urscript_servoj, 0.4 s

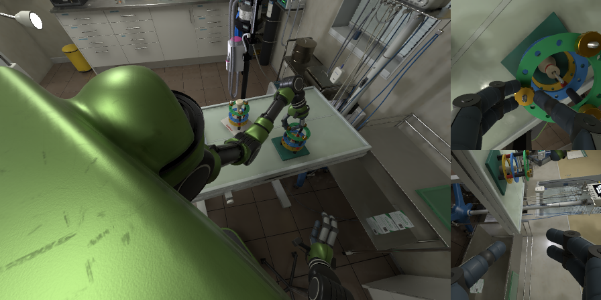R joints -25 -35 144 0 -68 1, 408 -72 197, 90 40 -17, 16 7 99, 49, tips 0 -34 145, 12 33 146, -12 33 146. L joints 13 40 72 40 -103 109, 691 295 168, 0 1 -100, 35 -94 -1, 15, tips 0 17 145, 12 -14 147, -12 -15 146. Torso joints 655. Base. Head 52 57. Camera 76 56 812, 34 43 -84, 79 -62 0
servoj([-0.4315, -0.6188, 2.5090, -0.0033, -1.1864, 0.0110]) # right
rq_move(155) # right
set_thumb([0.000, -0.034, 0.145]) # right
set_index([0.012, 0.033, 0.146]) # right
set_middle([-0.012, 0.033, 0.146]) # right
servoj([0.2316, 0.6962, 1.2651, 0.7023, -1.7901, 1.9110]) # left
rq_move(226) # left
set_thumb([0.000, 0.017, 0.145]) # left
set_index([0.012, -0.014, 0.147]) # left
set_middle([-0.012, -0.015, 0.146]) # left
set_torso([0.655])
set_base([0.000, 0.000, 0.0000])
set_head([0.9065, 0.9873])

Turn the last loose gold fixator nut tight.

servoj([0.2348, 0.7534, 1.1631, 0.7423, -1.9166, 1.6945]) # left
rq_move(213) # left
set_thumb([0.000, 0.021, 0.145]) # left
set_index([0.012, -0.019, 0.147]) # left
set_middle([-0.012, -0.019, 0.146]) # left
set_base([0.000, 0.000, 0.0002])
